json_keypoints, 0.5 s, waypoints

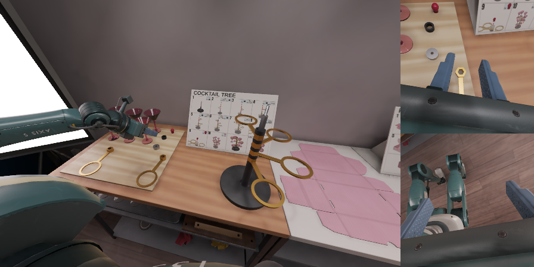R 215 -250 306, 0 0 -100, 0 -100 0, 110. L 439 421 188, 73 -10 -67, -14 -99 0, 37. Base. Head 25 34. Camera 109 38 496, 75 35 -56, 43 -90 0
{"right": {"points": [215.3, -250.0, 426.2, 215.4, -184.9, 306.3, 215.4, -314.9, 306.2]}, "left": {"points": [351.5, 433.3, 268.8, 435.5, 392.5, 188.2, 443.4, 449.4, 188.1]}, "base": [0.0, 0.0, 0.000], "head": [0.440, 0.600]}

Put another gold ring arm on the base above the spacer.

{"right": {"points": [215.4, -249.9, 426.0, 215.4, -184.9, 306.1, 215.4, -314.9, 306.0]}, "left": {"points": [325.4, 565.1, 201.7, 418.1, 577.9, 121.2, 393.1, 629.6, 121.1]}, "base": [-0.1, 0.2, 0.000]}
